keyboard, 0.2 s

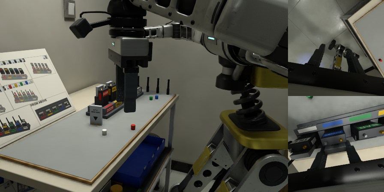R -93 260 1190, 0 100 0, -34 0 -94, 44. L -30 141 446, 0 100 0, -32 0 95, 54. Base. Camera 1180, 1 28 96, 100 -4 0

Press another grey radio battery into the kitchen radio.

R> f5 x10
